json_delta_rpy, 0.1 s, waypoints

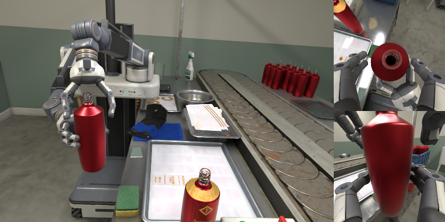R 772 102 210, 70 72 1, 72 -70 1, 72, tips 0 -44 145, 12 45 147, -12 45 146. L 769 102 280, 53 14 -83, 25 -97 0, 98, tips 0 58 146, 12 -57 147, -12 -57 147. Camera 1325 284 529, -92 5 -38, 3 100 7

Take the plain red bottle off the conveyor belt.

{"right": {"position": {"x": -0.1, "y": 0.1, "z": 1.1}, "rotation": {"roll": -0.2, "pitch": 0.0, "yaw": 0.1}, "grip": 0.46, "thumb": {"thumb_x": 0.0, "thumb_y": 33.1, "thumb_z": -7.7}, "index": {"index_x": 0.0, "index_y": -29.8, "index_z": -5.0}, "middle": {"middle_x": 0.0, "middle_y": -29.8, "middle_z": -5.0}}, "left": {"position": {"x": -14.0, "y": -4.2, "z": 23.3}, "rotation": {"roll": 0.7, "pitch": -0.1, "yaw": 0.0}, "grip": 0.83, "thumb": {"thumb_x": 0.0, "thumb_y": 4.3, "thumb_z": 0.0}, "index": {"index_x": 0.0, "index_y": -4.3, "index_z": 0.0}, "middle": {"middle_x": 0.0, "middle_y": -3.0, "middle_z": 0.0}}}
